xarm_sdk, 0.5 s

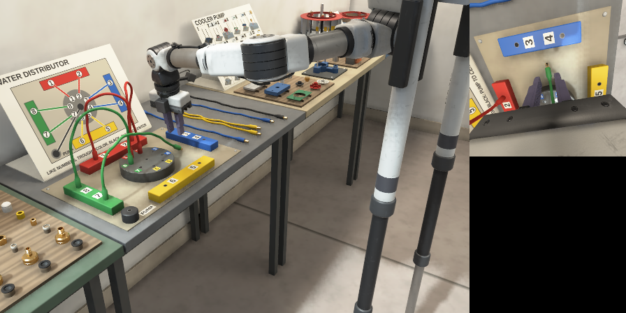R 699 328 83, 4 -14 -99, -97 -25 0, 26. Base. Camera -303 1047 641, 64 -61 -47, -70 -72 -2
arm.set_servo_cartesian([698.6, 327.8, 82.7, -179.9, -8.1, -75.4])
arm.set_gripper_position(204)
base.move(0.0, 0.0, 0.0)

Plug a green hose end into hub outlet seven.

arm.set_servo_cartesian([698.2, 328.5, 42.2, -179.8, -8.1, -74.9])
base.move(0.1, 0.0, 0.0)
